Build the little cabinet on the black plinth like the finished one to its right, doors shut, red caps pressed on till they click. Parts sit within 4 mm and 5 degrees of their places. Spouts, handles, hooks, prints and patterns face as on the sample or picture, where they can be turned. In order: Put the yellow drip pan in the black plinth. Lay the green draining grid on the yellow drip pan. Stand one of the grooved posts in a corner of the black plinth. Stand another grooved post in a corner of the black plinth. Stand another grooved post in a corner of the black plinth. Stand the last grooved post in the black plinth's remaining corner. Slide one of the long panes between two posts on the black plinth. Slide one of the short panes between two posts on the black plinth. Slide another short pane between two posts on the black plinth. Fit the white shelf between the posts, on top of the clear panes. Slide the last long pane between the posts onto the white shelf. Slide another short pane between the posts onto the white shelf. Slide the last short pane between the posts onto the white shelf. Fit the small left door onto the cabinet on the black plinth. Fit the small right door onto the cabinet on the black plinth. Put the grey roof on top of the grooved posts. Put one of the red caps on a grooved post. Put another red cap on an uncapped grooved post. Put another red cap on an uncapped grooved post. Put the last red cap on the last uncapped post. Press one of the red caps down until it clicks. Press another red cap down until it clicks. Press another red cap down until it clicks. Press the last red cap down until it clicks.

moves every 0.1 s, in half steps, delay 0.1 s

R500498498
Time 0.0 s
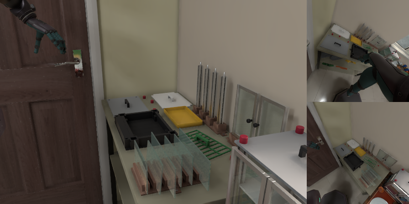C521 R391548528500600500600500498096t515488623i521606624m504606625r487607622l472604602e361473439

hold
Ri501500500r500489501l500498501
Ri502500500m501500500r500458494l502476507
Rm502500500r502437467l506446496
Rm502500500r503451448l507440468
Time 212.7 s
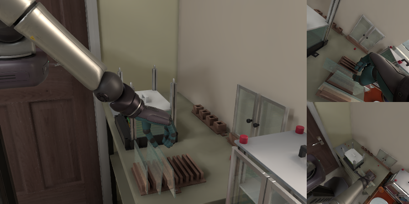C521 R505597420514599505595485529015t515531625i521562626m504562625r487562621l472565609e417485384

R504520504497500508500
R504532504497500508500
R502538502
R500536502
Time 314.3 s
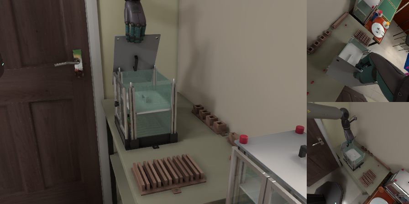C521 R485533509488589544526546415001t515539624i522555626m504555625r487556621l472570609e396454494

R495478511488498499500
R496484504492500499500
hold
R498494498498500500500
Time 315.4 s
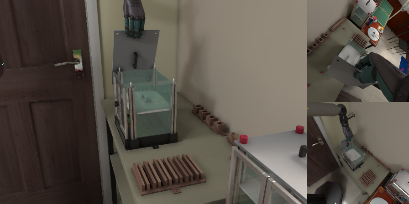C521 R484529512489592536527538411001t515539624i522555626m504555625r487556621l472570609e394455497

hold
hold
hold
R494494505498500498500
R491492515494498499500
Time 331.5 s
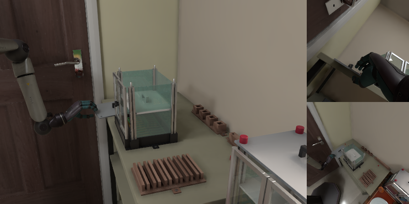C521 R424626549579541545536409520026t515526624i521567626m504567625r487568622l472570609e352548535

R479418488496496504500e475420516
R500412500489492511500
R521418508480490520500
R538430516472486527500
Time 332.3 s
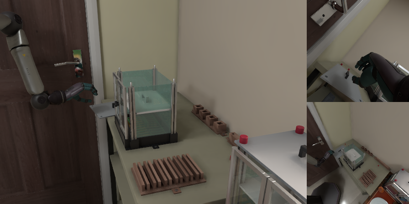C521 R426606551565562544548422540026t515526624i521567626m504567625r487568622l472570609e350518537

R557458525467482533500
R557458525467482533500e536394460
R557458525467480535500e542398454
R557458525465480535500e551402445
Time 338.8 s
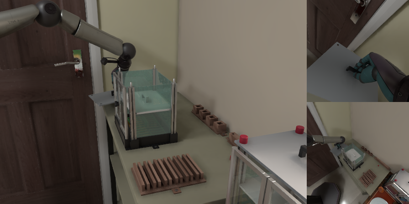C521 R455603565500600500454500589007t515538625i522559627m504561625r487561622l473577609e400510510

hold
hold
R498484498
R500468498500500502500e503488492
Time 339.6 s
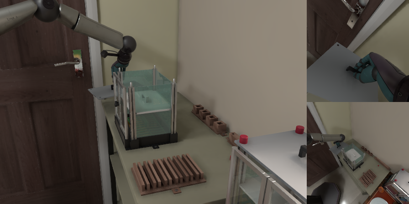C521 R455593565498600500455499589007t515538625i522559627m504561625r487561622l473577609e400505509

R501378494501506506500
R501376494500508504500
R501374492500510504500
R499374492500512502500
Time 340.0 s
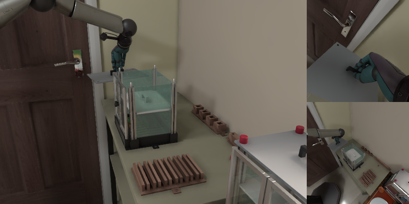C521 R456575565495600500458498591007t515538625i522559627m504561625r487561622l473577609e398496507

R499374492500514502500
R499376488500516500500
R506386479500522500500
R511400467500528500500e475438472
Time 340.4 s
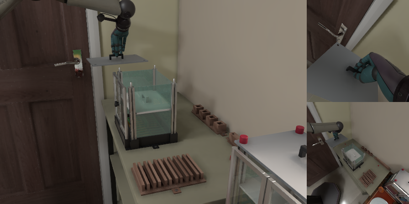C521 R456555564494600501465497594007t515538625i522559627m504561625r487561622l473577609e394486504

R519424450500538500500
R528448435500544500500
R531470427500548500500
R533482425500550500500
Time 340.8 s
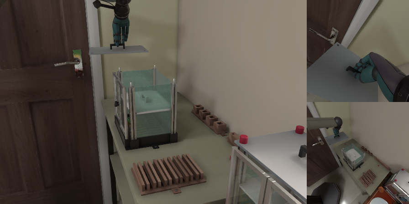C521 R459544557495600502485497599007t515538625i522559627m504561625r487561622l473577609e389476500

R533488425500550500500
R535488422500550500500
R535490422500550500500
R535490422500552500500
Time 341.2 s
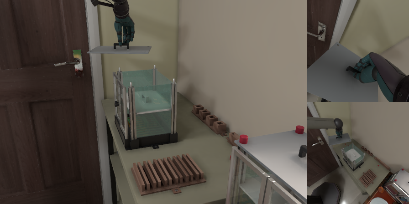C521 R465542545495600503512497599007t515538625i522559627m504561625r487561622l473577609e385469496

R535492422500552498500
R535492424500550498500
R535494424500550498500
R535496424500550500500
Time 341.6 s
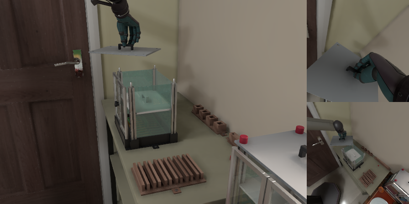C521 R471541534496600505539497592007t515538625i522559627m504561625r487561622l473577609e382465494

R535498424500552500500
R537498424500550500500
R537498426500550498500
R537500426500550498500
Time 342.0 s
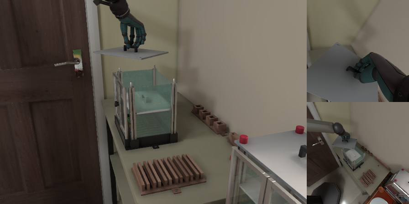C521 R477542522497600505563497577007t515538625i522559627m504561625r487561622l473577609e380463493

R537500426500552498500
R535502426500552500500
R537500426500550500500
R537502428500550500500
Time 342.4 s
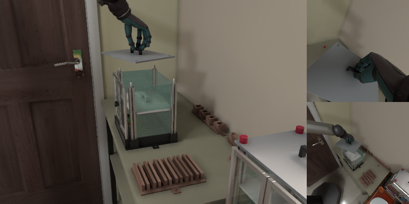C521 R483542511499600506582497557007t515538625i522559627m504561625r487561622l473577609e379463494

R536504430500548500500
R532512435500544500500
R523526450500534500500
R515538464500522498500e517520508
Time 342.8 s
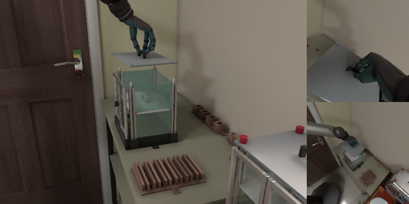C521 R489544501501600506594497534007t515538625i522559627m504561625r487561622l473577609e380466497

R506544481500512498500e516516504
R503540490e514512501
R499526494e510508501
R498514496e506506499
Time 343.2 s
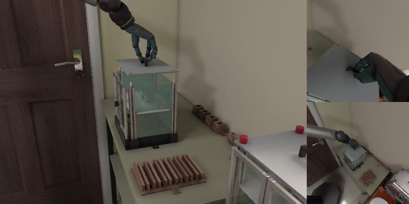C521 R491550498502600506596497527007t515538625i522559627m504561625r487561621l473577609e383468498

Re504504500
hold
hold
R498502498
R498508498
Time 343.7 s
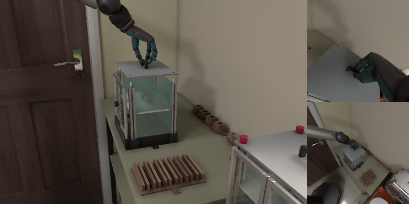C521 R491552498502600506596497527007t515538625i522559627m504561625r487561621l473577609e383469498

R498514498
R500516498
hold
hold
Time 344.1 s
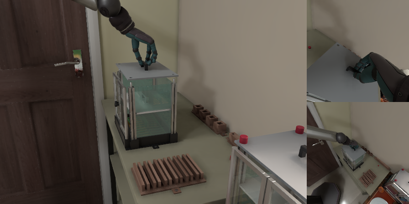C521 R491554498502600506596497527007t515538625i522559627m504561625r487561621l473577609e384469498

R498500496
hold
hold
hold
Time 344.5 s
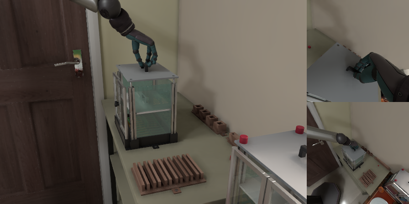C521 R491555498502600506596497527007t515538625i522559627m504561625r487561621l473577609e384470498

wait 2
R498500496
R498504496
R498510496
R498514496
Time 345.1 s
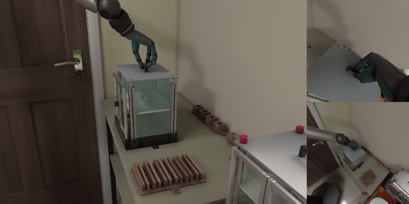C521 R491556498502600506596497527007t515538625i522559627m504561625r487561621l473577609e384470498

R498516498
R498518500
R498520500
Rt497503499m500498501r500498500
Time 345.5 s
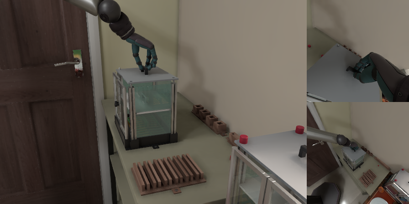C521 R491559498502600506596497527007t515538625i522560627m504561625r487561621l473577609e385471498

R500508498t497504498m501497501
R500500498t497506497m501496501r501497500
Rt497509496m501496500
Rt497513496m500497499
R498498498502498502500t498517494m499498498
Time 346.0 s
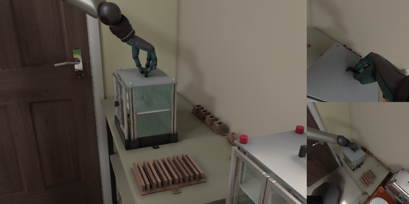C521 R491560498502600506596497527007t514536625i522558627m505559627r488559622l473577609e386471498

hold
hold
R498498498500500500500t497506499m500501499r499501499
R500498498t497508498m501501498r498502499
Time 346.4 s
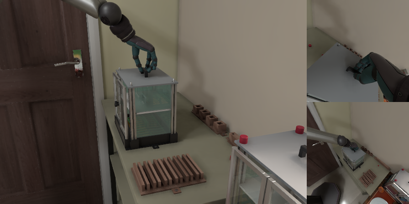C521 R491560498501600506596497527007t513537625i522558627m504559626r488560622l473577609e386471498

R500498500t497511497
R502498500t498515496m501500500
Rt499518494m500499501r501500500
Rt499519493r501499501
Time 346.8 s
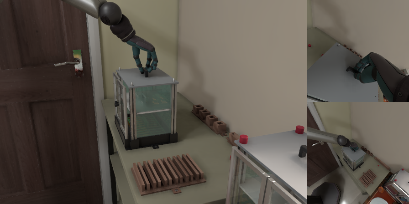C521 R491560498501600506596497527007t513537625i522559627m505561625r486561621l472577609e386472498

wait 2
R500500498t498501500i500495499m500499500
Rt500499500i500499500m500499500r500500499
Rt500498500i500502500m500502500r500503499l500502500
Rt500497499i500506500m500505500r500504500l500505500
Rt500490499i500511499m500511500r500510500l500510500
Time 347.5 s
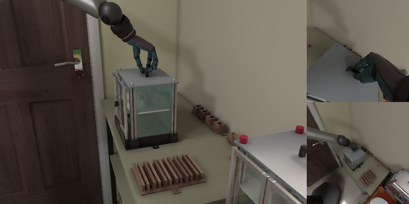C521 R491560499501600506596497527010t513536625i522560628m504561626r487562621l472577609e386472498

Rt501487499i499510498r500509500l501506500
Rt501492500i499504499m500502500r500503500l500503500
Rt501497500i499500499l500497500
Rr500498500l500495500
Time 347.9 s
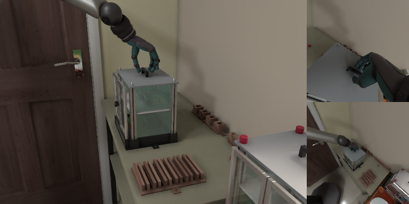C521 R491561499501600506596497527031t514525624i521570626m504571626r487571622l472586610e386472498

Rt501501500i500499500l500492500
R498490496i500499500
R498478496l500492500
R496456500500498500500l500493500
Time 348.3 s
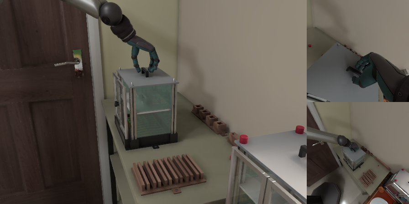C521 R491560499501600506596497527029t515525625i521569626m504569626r487569622l472578610e386472498

R495434509
R487430527500492500500
R473444557500488500500
R460468586498480500500e461482516
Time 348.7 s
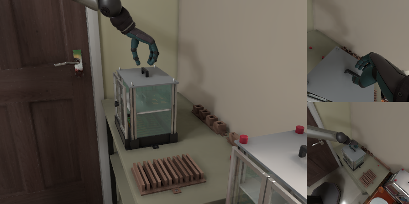C521 R491552500501600506596497528028t515525625i521568626m504569626r487569622l472571610e383470499

R448488611498474500500
R442502626498472500500
R436508633498470500500
R436508635498470500500
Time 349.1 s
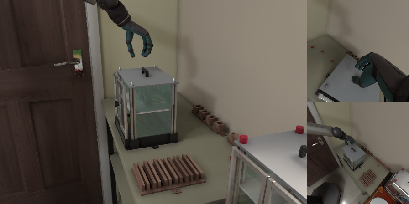C521 R484549516500600505592498540028t515525625i521568626m504569626r487569622l472571610e377467502

R436508635498468500500
R436508635498468500500
R437508637498468500500
R438508632498470500500e477518528
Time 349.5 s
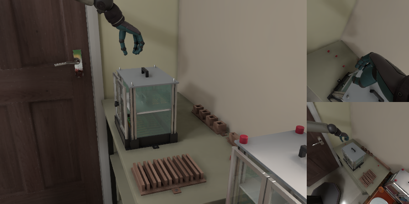C521 R474550537500600504584498555028t515525625i521568626m504569626r487569622l472571610e371468507

R441508622500474500500
R451506601500480500500
R463504574
R476502548500494500500
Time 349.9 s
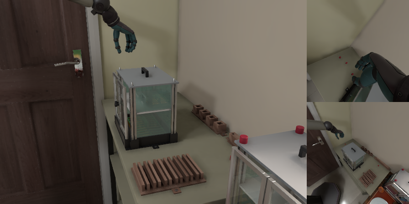C521 R465552557499600503574499567028t515525625i521568626m504569626r487569622l472571610e367471511

R486500523
hold
hold
hold
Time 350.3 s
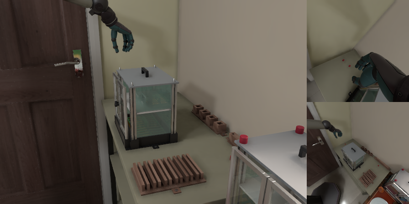C521 R462552564499600502573499569028t515525625i521568626m504569626r487569622l472571610e365472514

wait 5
R500492496
R500480496e502482500
R500460496e502464500
R498442496e502448500
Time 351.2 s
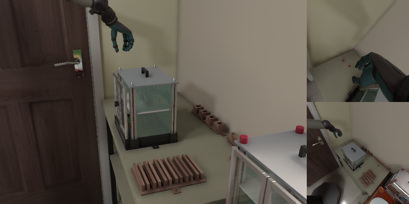C521 R462551564499600502573499569028t515525625i521568626m504569626r487569622l472571610e365472513

R498436496e500444500
R498440496e500446502
R498452498e502452502
Re504468504
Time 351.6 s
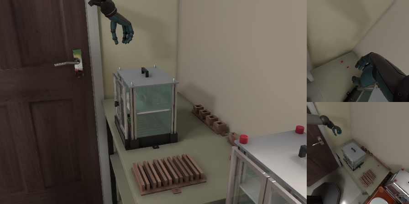C521 R462542564499600502573499569028t515525625i521568626m504569626r487569622l472571610e365463513

hold
hold
hold
hold
B502499500
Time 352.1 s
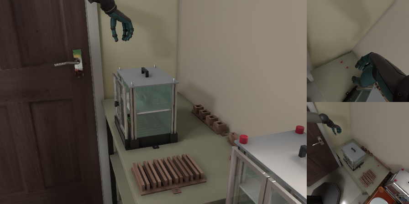C521 R462540564499600502573499569028t515525625i521568626m504569626r487569622l472571610e366459513

B509495500
B522489500
B536483500
B547477500
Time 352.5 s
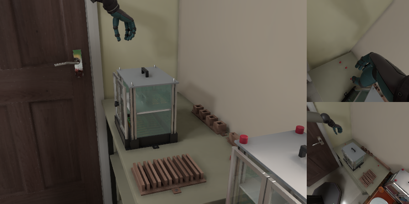C521 R467539563499600502573499569028t515525625i521568626m504569626r487569622l472571610e370459513

B553474500
B554473500
B551474500
B545477500
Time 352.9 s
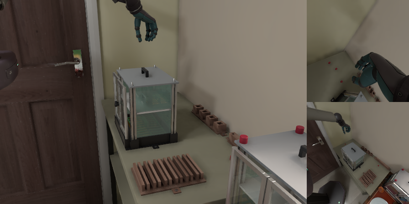C521 R492540559499600502573499569028t515525625i521568626m504569626r487569622l472571610e393459509

B535482500
B522489500
B509496500
hold
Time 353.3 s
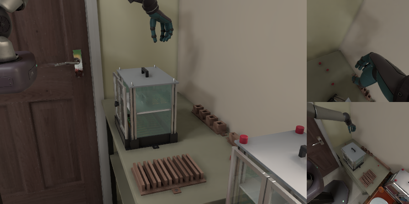C521 R507540556499600502573499569028t515525625i521568626m504569626r487569622l472571610e409459506

hold
hold
hold
hold
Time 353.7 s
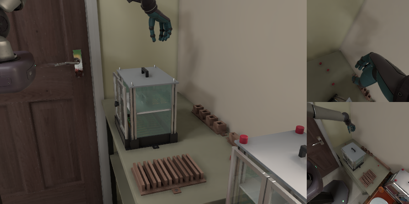C521 R506539556499600502573499569028t515525625i521568626m504569626r487569622l472571610e409459506

R500498496
hold
hold
R492506505
R487516515
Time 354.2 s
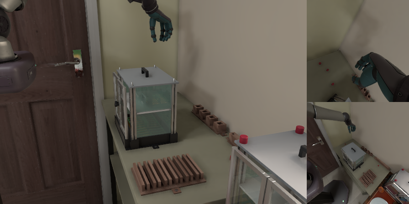C521 R506539556499600502573499569028t515525625i521568626m504569626r487569622l472571610e410459506

R473536537500496500500
R463552556500494500500
R451570575500490500500
R446582586500488500500
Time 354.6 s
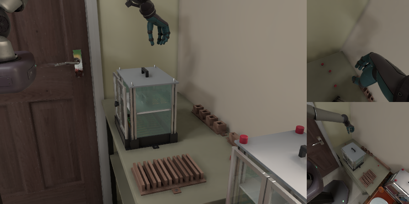C521 R503545562499600502571499570028t515525625i521568626m504569626r487569622l472571610e409461508

R444592588500484498500
R446598588500484498500
R450604583500484498500
R455610579500484500500e514576537
